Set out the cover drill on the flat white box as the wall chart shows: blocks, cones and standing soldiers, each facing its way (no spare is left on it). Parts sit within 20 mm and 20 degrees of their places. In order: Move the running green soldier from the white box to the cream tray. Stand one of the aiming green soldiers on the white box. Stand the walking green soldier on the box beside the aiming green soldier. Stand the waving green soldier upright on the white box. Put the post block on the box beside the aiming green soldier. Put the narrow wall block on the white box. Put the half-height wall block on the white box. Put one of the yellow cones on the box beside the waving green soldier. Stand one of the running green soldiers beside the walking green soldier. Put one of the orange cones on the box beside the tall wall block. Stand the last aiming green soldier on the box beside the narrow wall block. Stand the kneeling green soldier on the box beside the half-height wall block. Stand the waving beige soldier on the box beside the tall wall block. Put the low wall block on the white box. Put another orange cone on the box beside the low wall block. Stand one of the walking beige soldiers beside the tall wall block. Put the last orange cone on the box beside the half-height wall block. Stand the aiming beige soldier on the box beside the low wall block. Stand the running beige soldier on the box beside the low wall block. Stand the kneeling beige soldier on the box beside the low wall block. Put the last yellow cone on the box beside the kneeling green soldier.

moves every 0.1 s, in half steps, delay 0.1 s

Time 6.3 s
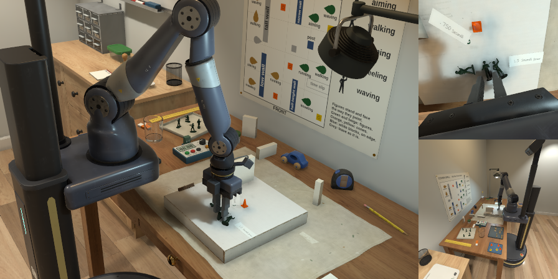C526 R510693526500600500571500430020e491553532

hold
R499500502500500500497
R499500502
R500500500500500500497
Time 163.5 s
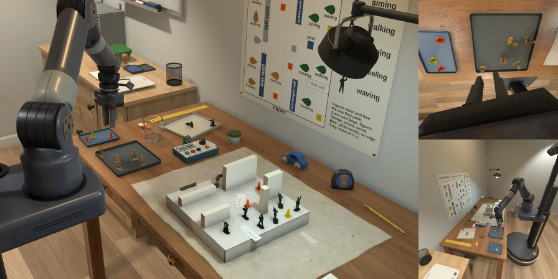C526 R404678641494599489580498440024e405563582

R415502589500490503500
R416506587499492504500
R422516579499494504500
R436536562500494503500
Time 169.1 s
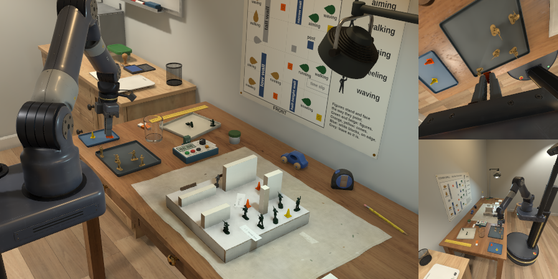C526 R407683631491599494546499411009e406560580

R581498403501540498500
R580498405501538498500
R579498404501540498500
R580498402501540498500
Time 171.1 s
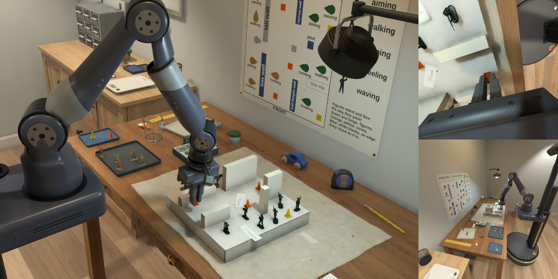C526 R491689533491599513417500444009e462553520

R500524500
R500510500
R500504500500500500507
hold
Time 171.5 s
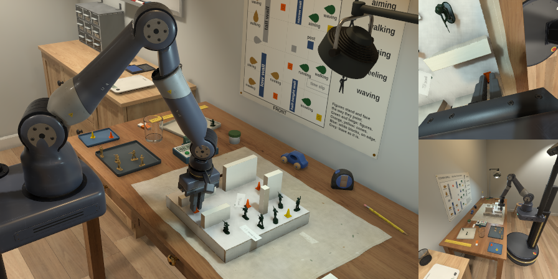C526 R491694533491599513417500444009e467558520

hold
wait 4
R497498500
hold
R497500500
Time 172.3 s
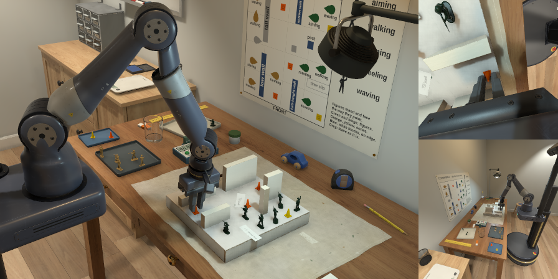C526 R491694533491599513417500444016e467558520

hold
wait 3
R500496500
R501478498
R502462494
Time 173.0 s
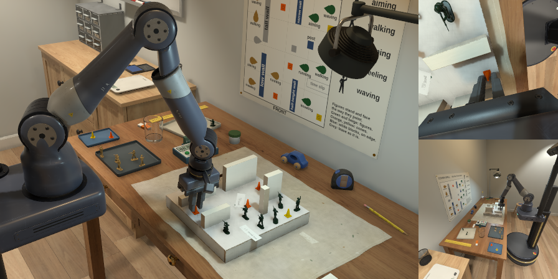C526 R491694533491599513417500444016e467558521

R501462496
R495470504500496500500
R484480525500482497500
R470488547502464494503
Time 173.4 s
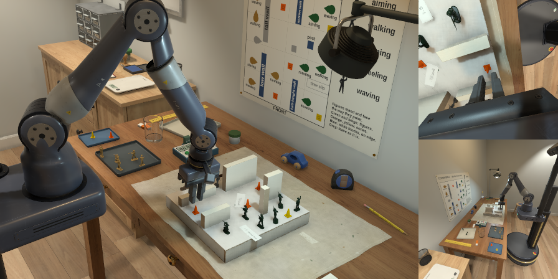C526 R491686534491599513419500441016e462552520

R455494574502448491500
R445496591502434491503
R438498601502426491500
R435500604503424490500
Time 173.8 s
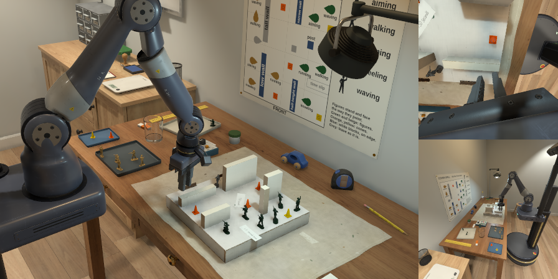C526 R482685548493599510444504417020e456550530

R437500605503426490500
R437500605502424491500
R437500605500424493500
R438500604499424494504
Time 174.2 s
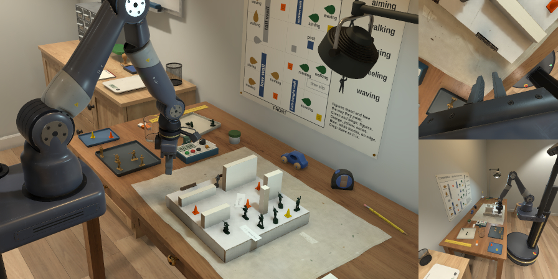C526 R467685574496600507506507400020e446549547

R437500605499424494500
R438500604499424494500
R438500604499426494500
R438500604498426496500
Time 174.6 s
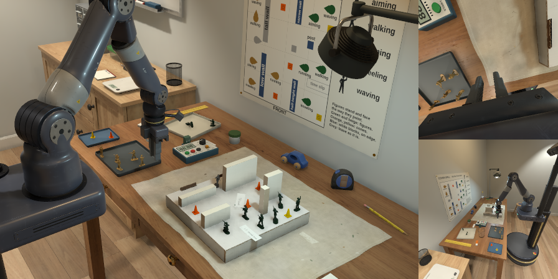C526 R454685594497600503554504416024e435552561

R443502594498430496500
R451502580500440497503
R464504558498458499500
R478506536500472500500
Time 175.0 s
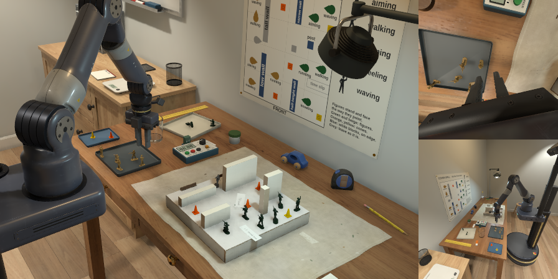C526 R441686617500600500591500458027e424557572

R491504516500486500500
R496502502
hold
hold
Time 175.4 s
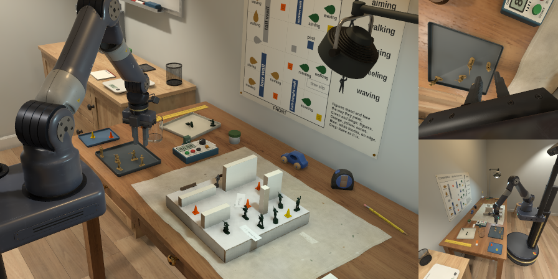C526 R439687620500600499594499466027e422559575

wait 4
R502496497
hold
hold
hold
R500522497500500500497
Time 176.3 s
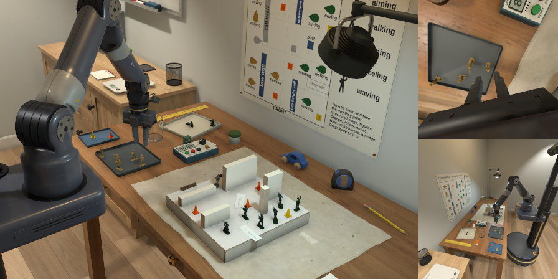C526 R439687620500600500594500466027e423559575

R500546497502498501496
R500560497
R500560497500500500497
R500548497
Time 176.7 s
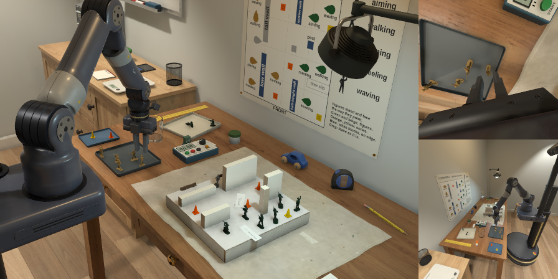C526 R439694620500600500594500467023e424565579

R500532497
R500514497
hold
hold
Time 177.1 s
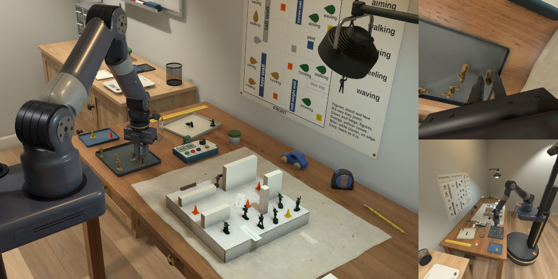C526 R439703620500600500594500466020e425571583

R500498497500500500497
hold
R501498498500500500497
hold
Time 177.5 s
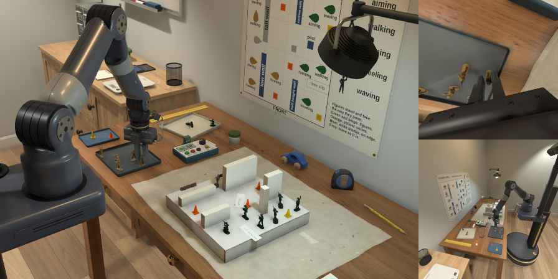C526 R439703620500600500594500466017e425570583

R500498497500500500497
hold
R500498497500500500497
hold
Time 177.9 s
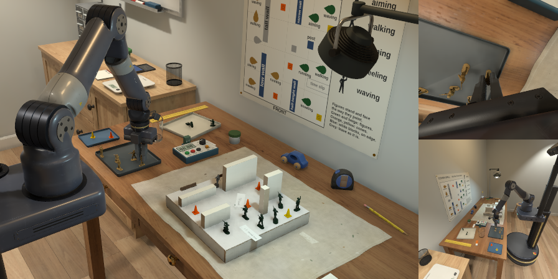C526 R439703620500600499594500466010e425570583

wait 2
R500490497
R500472497
R500448500
R500430500
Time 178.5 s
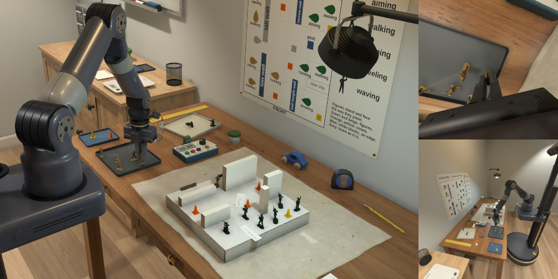C526 R439702620500600499594500466010e425569582

R501430498
R500446497
R501466498
hold
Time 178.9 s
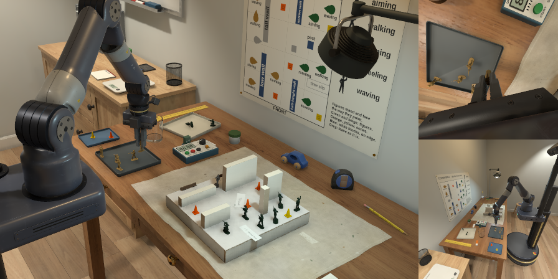C526 R439687620500600500594500466010e423559575

hold
hold
R500498497
R500496497
R506484495
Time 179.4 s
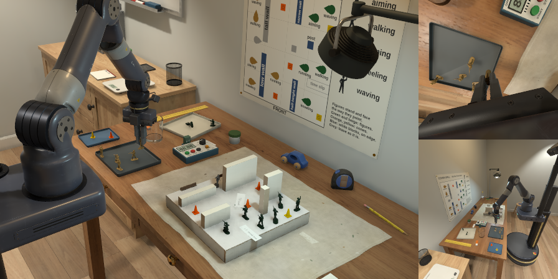C526 R439686620500600499594500466010e422558574

R518472489
R545472476502502501500
R573484462500504500500
R593492452500506500500
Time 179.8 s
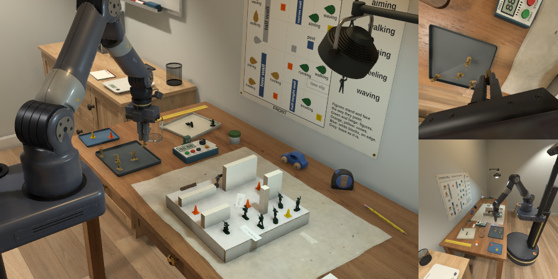C526 R444681618500600500594500466010e425555571

R602496449500506500500
R606498447500506500500
R606500447500508500500
R605500446501508498500
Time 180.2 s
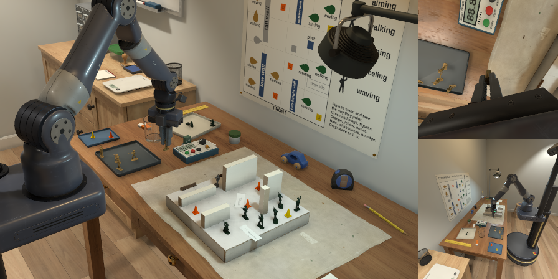C526 R463680609499600500593500462010e437556564

R608498445500506497500
R606498444498506499500
R605500446500506500500
R604502447500506500500
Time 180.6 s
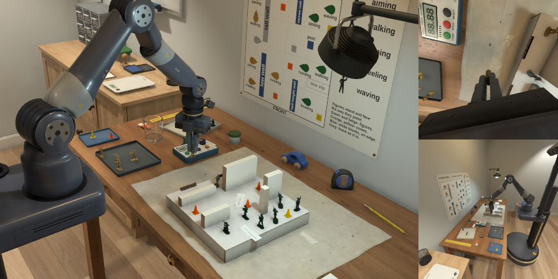C526 R489680596500600500590500457010e449559557

R601506451500506497500
R591518455500506497500
R574532460500506500500
R546540475
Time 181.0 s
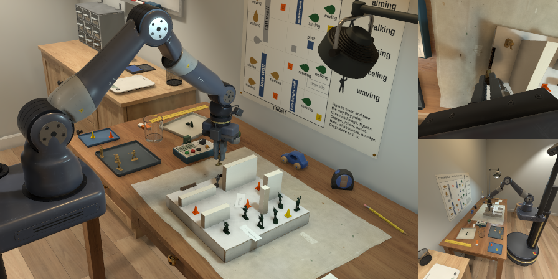C526 R509682587500600500589500453010e461566551

R521542488
R506532495
R501518498
R498508499
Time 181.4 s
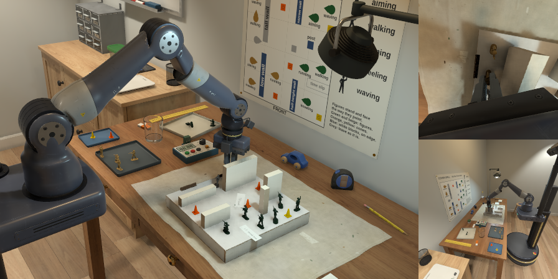C526 R518691582499600500588501452010e467573550

R498502499501500498509
R498498499
hold
hold
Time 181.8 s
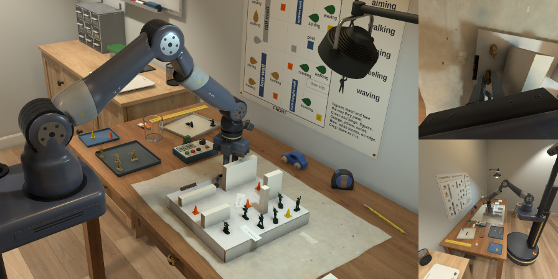C526 R518692582500600500588500452019e467574551

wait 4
R497498500
hold
hold
hold
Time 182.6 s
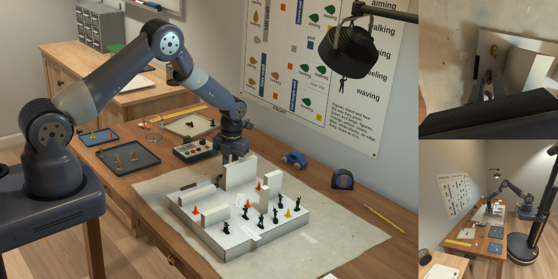C526 R518692582500600500588500452019e467574551

hold
R498496499
R498476499
R496454502500498500500
R479436515500488500500
R456434532500474500500
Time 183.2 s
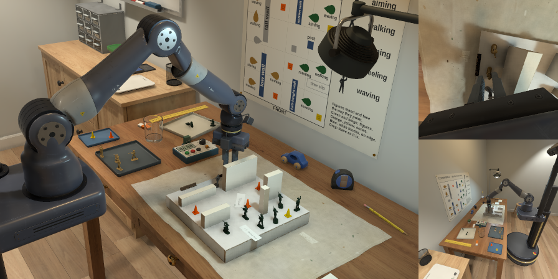C526 R518687582500600500588500452019e465571550

R430454555499458502500
R410484571499448502500
R400498578500442500500
R398498577500442500500
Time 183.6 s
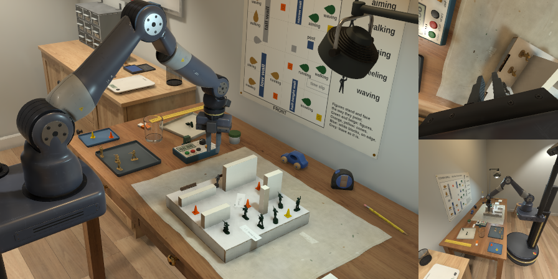C526 R504678594500600500598500479019e455562555

R401496576500442500500
R402498575502442501503
R401500576502442501500
R401500576500442500500
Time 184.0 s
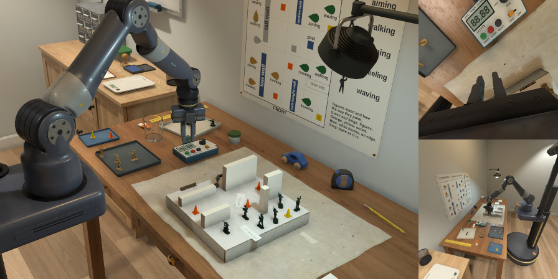C526 R479678613500600500596500529022e444560564

R401498576500442500500
R402498575500442503500
R402498575500442503500
R401500576502442501500
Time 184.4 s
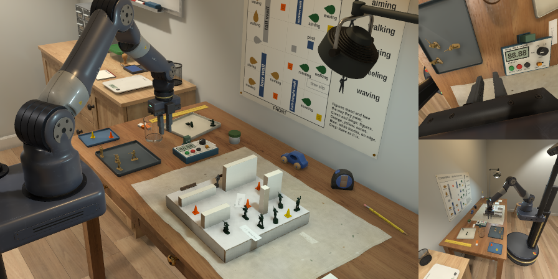C526 R457678630500600499574500567022e432562573

R401498576502442501500
R402498575500444500500
R401498576500442500500
R402500575502442501503
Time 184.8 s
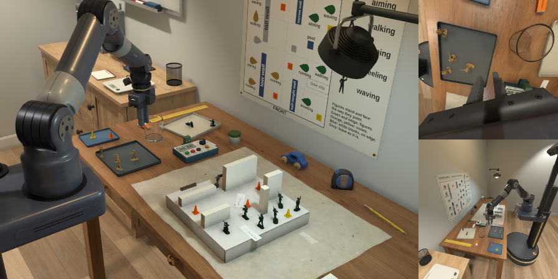C526 R435678647501600499538500593022e420567582

R402500575502442501500
R401500576502442501500
R406506573500446500500
R412514569500450500500
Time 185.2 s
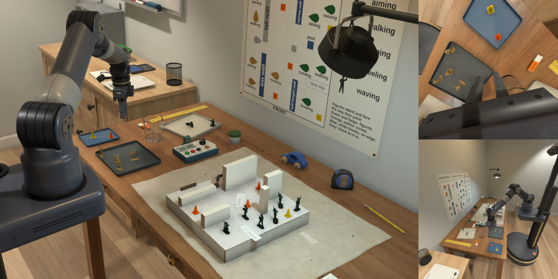C526 R414678664500600500494500600025e408576590

R431534553502458501500
R450550538502470501500
R472554521502484501500
R487546508502494501500
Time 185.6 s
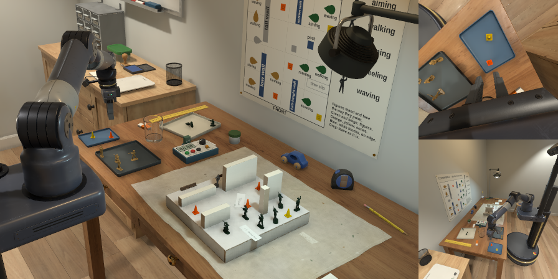C526 R401685674500600500468501595025e400593597

R497524500502498501500
hold
hold
hold
hold
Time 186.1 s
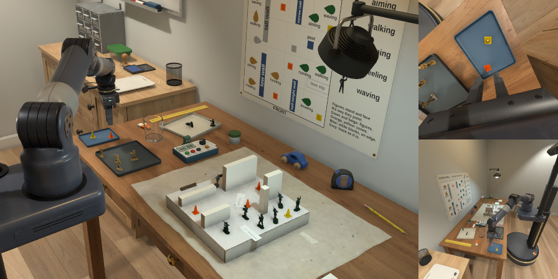C526 R399692676500600500465500594025e399599598

hold
R502496497
hold
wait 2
R498518496500498500497
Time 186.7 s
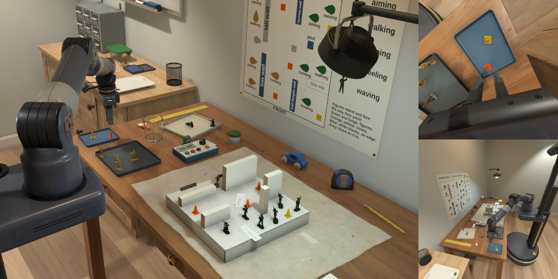C526 R399691676500600500465500594025e399598598

R498540496500498500496
R498552496500498500500
R500550497500498500497
R501542496
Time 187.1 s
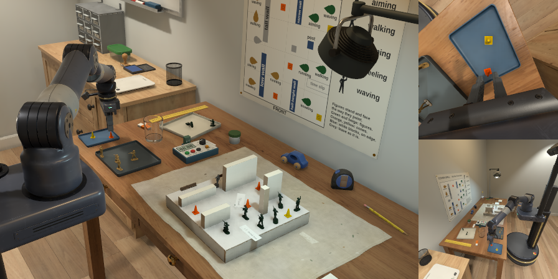C526 R399699676500600500464500593021e399603599

R500528497
R500512497
hold
hold
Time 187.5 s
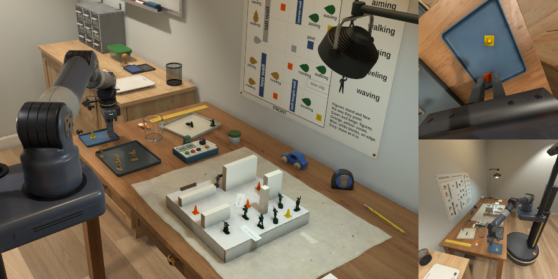C526 R399706675500600500463500593018e399609600

R500496497500500500497
hold
hold
R501498498500500500497
hold
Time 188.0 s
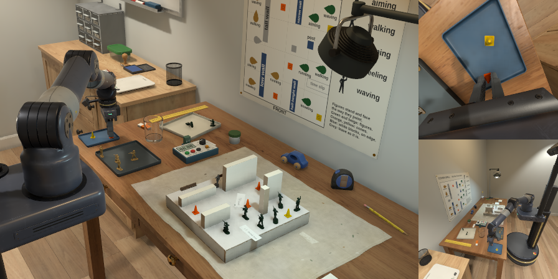C526 R399705675500600500463500593015e399609600

R500500497500500500497
R500498497
hold
R500496497
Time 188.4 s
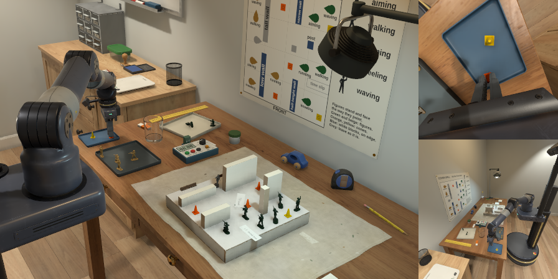C526 R399705675500600499463500593009e399609600

R500480497
R500460500501500498496
R501438498
R500426497
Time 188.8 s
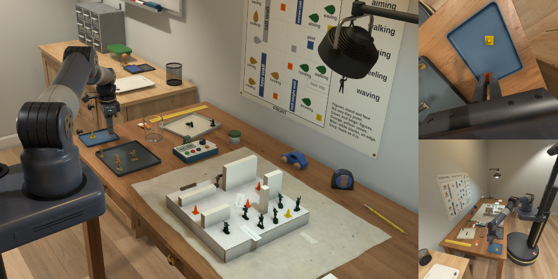C526 R399700675500600500463500593009e399605600

R500436497500500500509
R500456497
R501476498
hold
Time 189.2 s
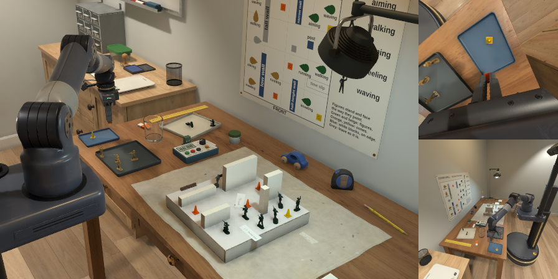C526 R399689675501600500463500593009e399596598

hold
hold
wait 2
R504482491502502501500
R515468479502506501500
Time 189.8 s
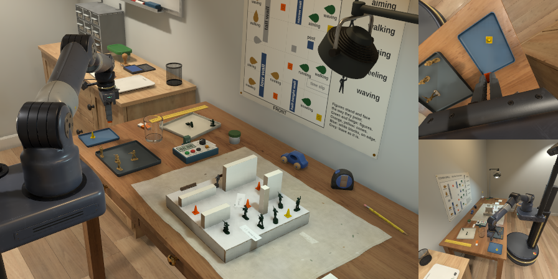C526 R399688675500600500464500593009e399596598

R539470454500512500500
R559484427498518499500
R574490410500524500500
R580494402500526500500
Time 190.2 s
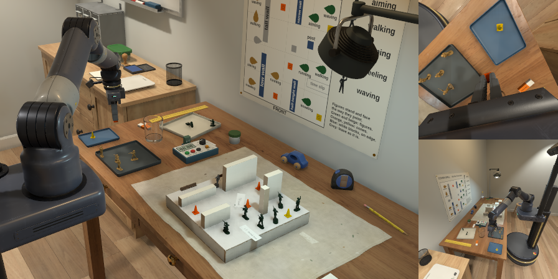C526 R409683664500600500474500597009e403582593

R583498402499528502500
R583498402500528500500
R584498400498526499500
R581498401498526499500
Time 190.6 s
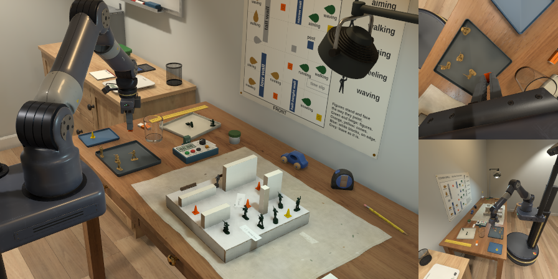C526 R425683645500600501493499600009e413567584

R584498400500528500500
R583496402500528500500
R583498402498526499500
R582498399498526499500
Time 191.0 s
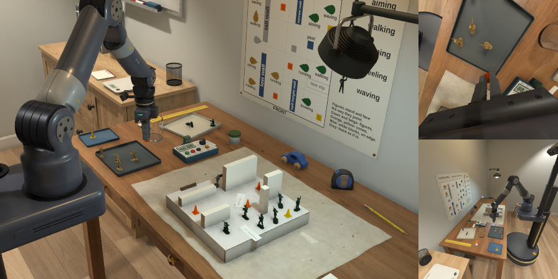C526 R446683622500600501516499599009e424559574

R584498400500528500500
R583498402500528500500
R583498402498526499500
R581498401498526499500
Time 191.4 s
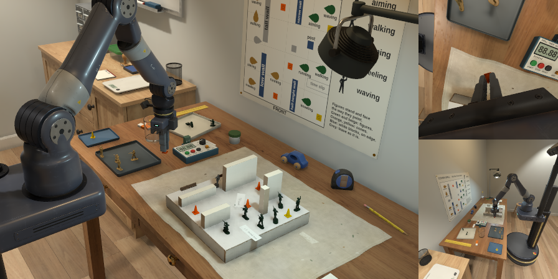C526 R464683600500600501536499593009e436554564

R583498402500528500500
R583498402500528500500
R584500400498528499500
R581500403498526499500
